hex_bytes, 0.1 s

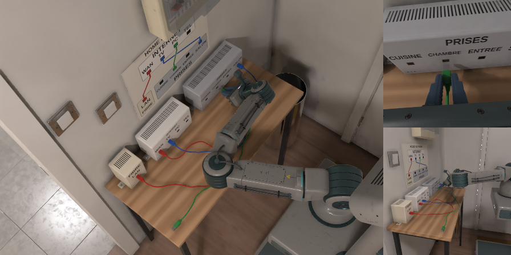R -7 1513 987, -58 65 48, 63 0 77, 14. Base. Camera 1574, -9 87 48, 100 10 0

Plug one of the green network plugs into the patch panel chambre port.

80C7FF80C800800800FFF800800800
